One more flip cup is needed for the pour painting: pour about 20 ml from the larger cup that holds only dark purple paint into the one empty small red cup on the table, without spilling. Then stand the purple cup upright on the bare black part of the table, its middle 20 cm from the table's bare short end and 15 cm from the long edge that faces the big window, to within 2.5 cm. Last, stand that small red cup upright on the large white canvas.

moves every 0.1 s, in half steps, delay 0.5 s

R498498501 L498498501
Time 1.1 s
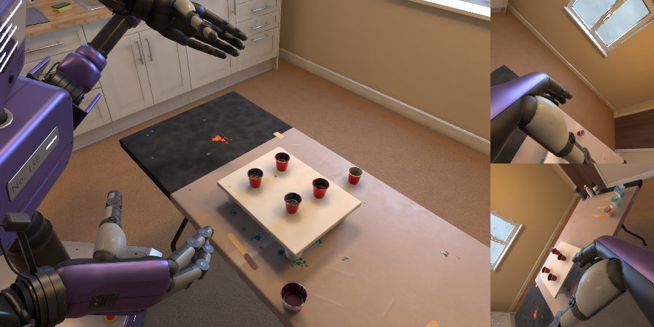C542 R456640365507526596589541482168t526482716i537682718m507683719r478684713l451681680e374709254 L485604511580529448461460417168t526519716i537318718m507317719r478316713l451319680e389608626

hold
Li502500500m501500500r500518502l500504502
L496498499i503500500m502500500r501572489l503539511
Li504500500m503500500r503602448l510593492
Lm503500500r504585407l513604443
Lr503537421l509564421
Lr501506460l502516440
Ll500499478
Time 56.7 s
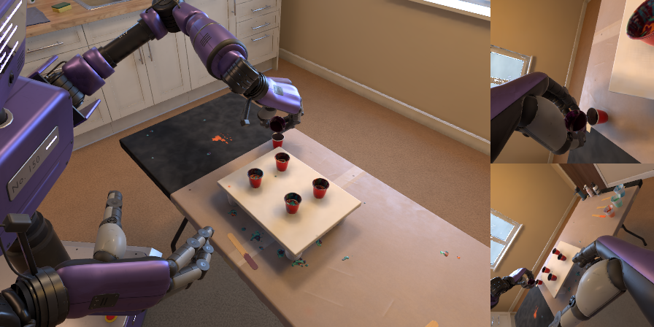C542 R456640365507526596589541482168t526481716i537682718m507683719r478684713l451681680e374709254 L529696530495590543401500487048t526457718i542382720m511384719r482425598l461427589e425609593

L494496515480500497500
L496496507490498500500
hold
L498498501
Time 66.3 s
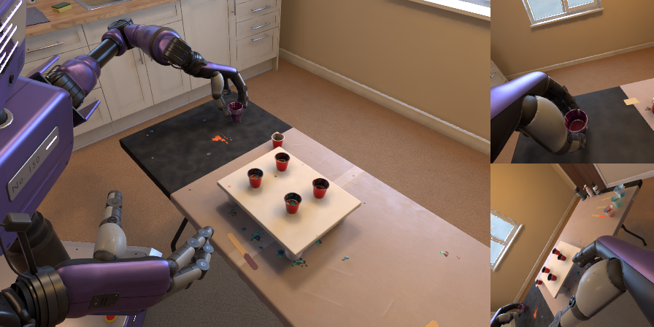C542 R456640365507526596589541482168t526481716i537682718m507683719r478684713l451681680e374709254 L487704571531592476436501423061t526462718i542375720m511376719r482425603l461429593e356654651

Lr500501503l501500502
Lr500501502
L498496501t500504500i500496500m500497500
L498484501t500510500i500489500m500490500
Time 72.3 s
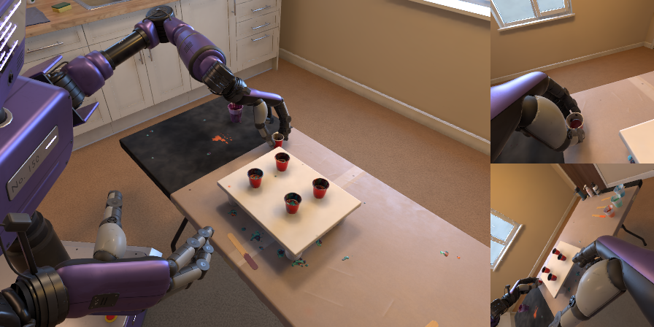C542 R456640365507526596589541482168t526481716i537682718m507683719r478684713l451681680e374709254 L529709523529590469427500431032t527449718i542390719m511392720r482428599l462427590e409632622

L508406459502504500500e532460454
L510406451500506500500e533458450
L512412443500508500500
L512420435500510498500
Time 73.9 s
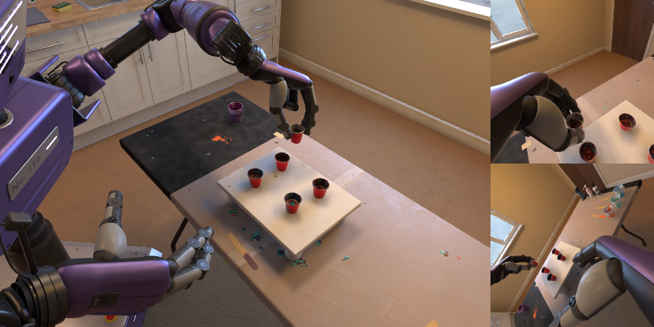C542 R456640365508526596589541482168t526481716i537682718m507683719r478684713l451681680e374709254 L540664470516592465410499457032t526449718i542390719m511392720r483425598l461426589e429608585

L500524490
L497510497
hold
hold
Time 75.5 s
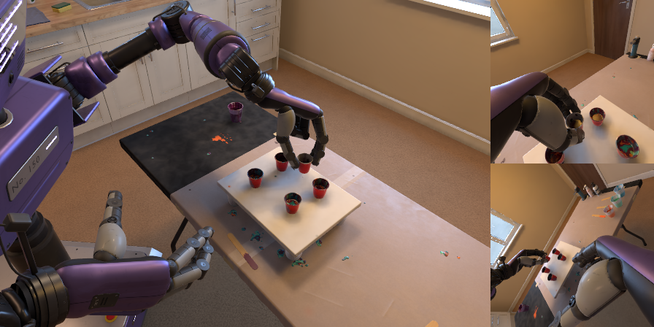C542 R456640365507526596589541482168t526481716i537682718m507683719r478684713l451681680e374709254 L544676453515591462406501466032t526449718i542390719m511392720r483425598l461426589e437614576

L500538500
L500548500e517530488
L500540502e515526489
L496524501
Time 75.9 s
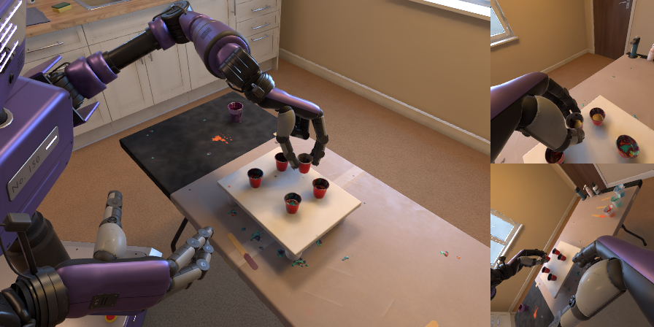C542 R456640365507526596589541482168t526481716i537682718m507683719r478684713l451681680e374709254 L544676453515591462406501466032t526449718i542390719m511392720r483425598l461426589e437614576

L496514501
L498508501
hold
hold
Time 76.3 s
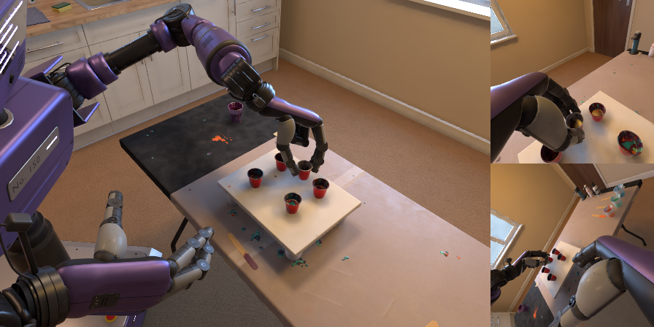C542 R456640365507526596589541482168t526481716i537682718m507683719r478684713l451681680e374709254 L544685453514591462406501466032t526449718i542390719m511392720r483425598l461426589e438617576

hold
hold
Lt500496499i500501500m500503499
Lt499500500i500501500m500501500
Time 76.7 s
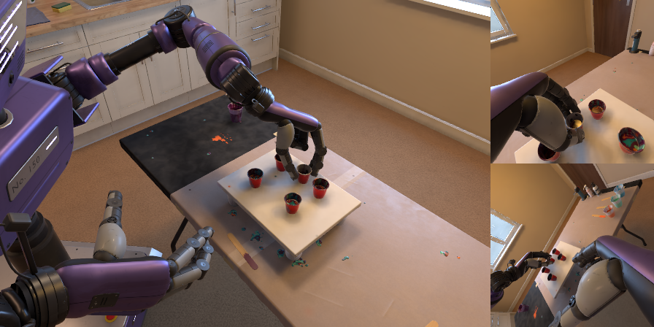C542 R456640365507526596589541482168t526481716i537682718m507683719r478684713l451681680e374709254 L544687453515591462406501466032t526449718i542390719m511392720r483425598l461426589e438618577

Lt500502500i500498500m500498500
Lt500503500i500497500m500497500
Lt500503500i500496500m500496500
Lt500506500i500493500m500490500r500501503l500501502
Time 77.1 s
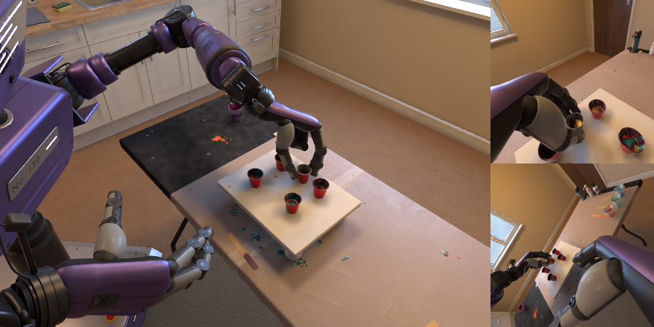C542 R456640365507526596589541482168t526481716i537682718m507683719r478684713l451681680e374709254 L544687453515591462406501466033t526450718i542390719m511392720r483425598l461426589e438618577

Lt500503500i500494500r500503507l502505505
Lr500502506l501502506
Lr500502511l502503510
hold
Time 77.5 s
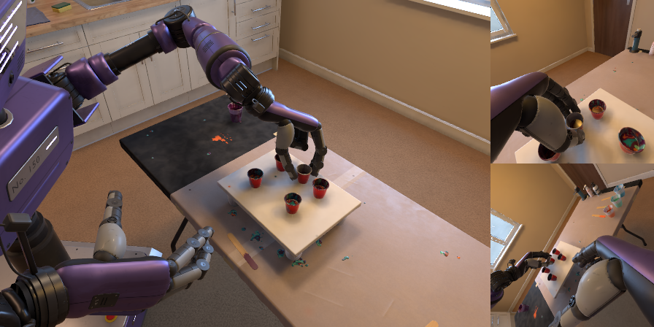C542 R456640365507526596589541482168t526481716i537682718m507683719r478684713l451681680e374709254 L544687453515591462406501466039t526453718i542387720m511389720r483425598l461426589e438618577

L498494500t501507500i500493500m500493500r500501508l501501507
L498484500i500492500
L498466501r500501503l500500503
L498446501t500502500
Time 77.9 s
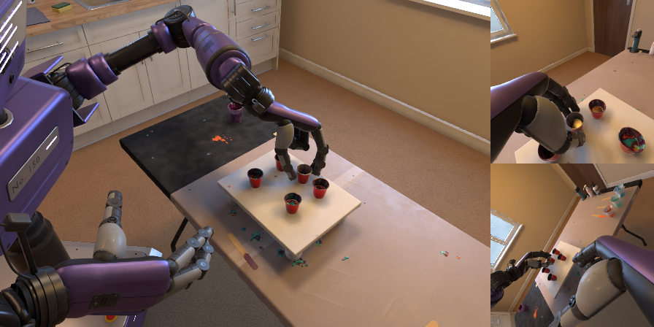C542 R456640365507526596589541482168t526481716i537682718m507683719r478684713l451681680e374709254 L544687453515591462406501466050t526456718i542381720m511380720r483428607l462430596e438618577

L489426503
L476410506
L455410516e484470504
L433422522e477470519
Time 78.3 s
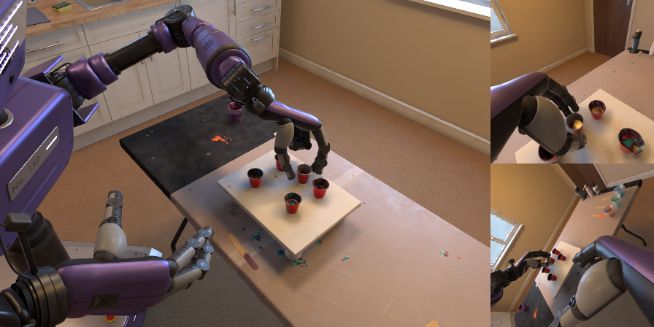C542 R456640365507526596589541482168t526481716i537682718m507683719r478684713l451681680e374709254 L544684453515591462406501466063t526463718i542373720m511373720r483429615l463431604e438617577

L419436527e474478529
L415444528e474484531
L424454524e480490524
L442466519e489494512
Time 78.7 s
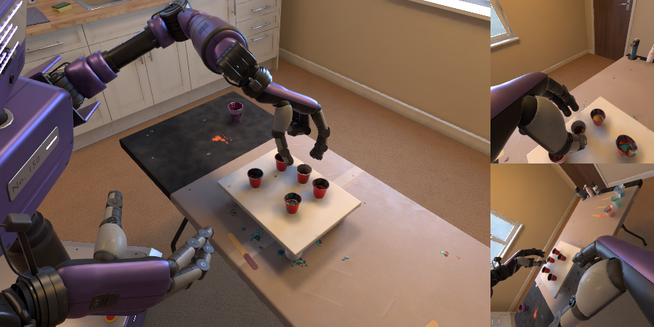C542 R456640365507526596589541482168t526481716i537682718m507683719r478684713l451681680e374709254 L539667455515591462406501465064t526463718i542373720m511373720r483430616l462432605e434610579

L464478512
L484490504
hold
hold
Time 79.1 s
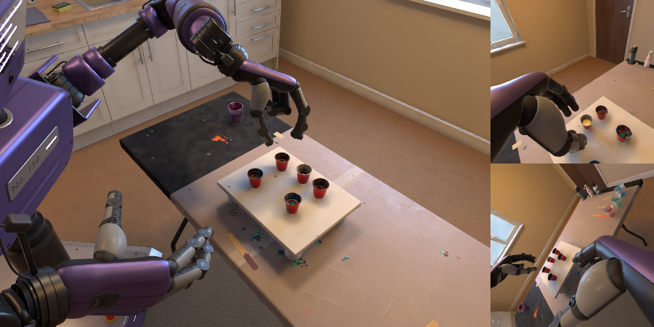C542 R456640365507526596589541482168t526481716i537682718m507683719r478684713l451681680e374709254 L523655461518590461406503465064t526463718i542373720m511373720r483430616l462432605e425604588

hold
hold
hold
hold
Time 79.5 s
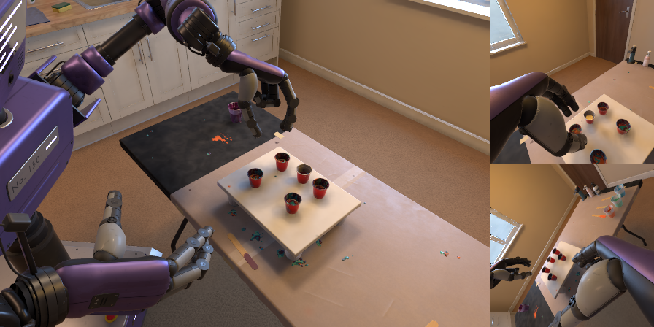C542 R456640365507526596589541482168t526481716i537682718m507683719r478684713l451681680e374709254 L518652462516591462406502465064t526463718i542373720m511373720r483430616l462432605e423602590

hold
hold
hold
hold
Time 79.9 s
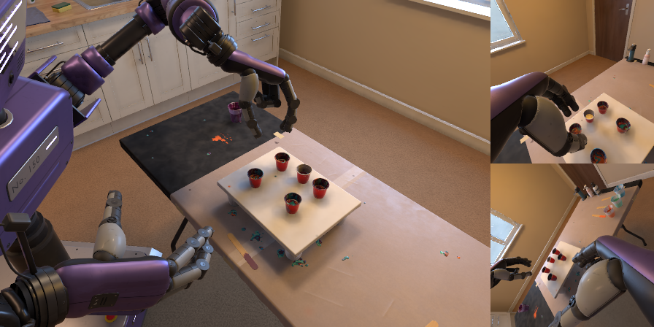C542 R456640365507526596589541482168t526481716i537682718m507683719r478684713l451681680e374709254 L518652462515591462406501466064t526463718i542373720m511373720r483430616l462432605e423602590

hold
hold
hold
hold
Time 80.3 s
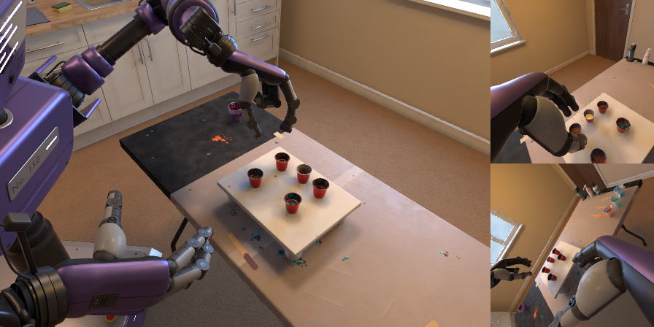C542 R456640365507526596589541482168t526481716i537682718m507683719r478684713l451681680e374709254 L518652462515591462406501466064t526463718i542373720m511373720r483430616l462432605e423602590

hold
hold
hold
hold
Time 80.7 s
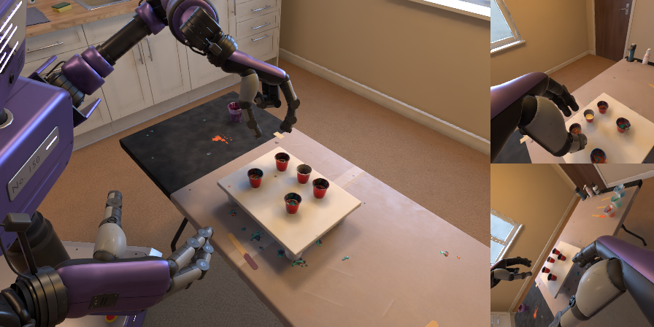C542 R456640365507526596589541482168t526481716i537682718m507683719r478684713l451681680e374709254 L518652462515591462406501466064t526463718i542373720m511373720r483430616l462432605e423602590

hold
hold
hold
hold
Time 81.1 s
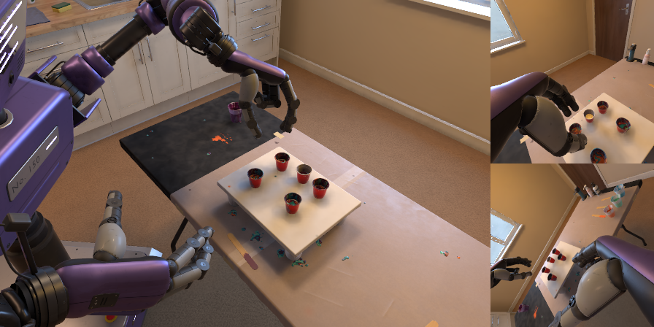C542 R456640365507526596589541482168t526481716i537682718m507683719r478684713l451681680e374709254 L518652462515591462406501466064t526463718i542373720m511373720r483430616l462432605e423602590

done
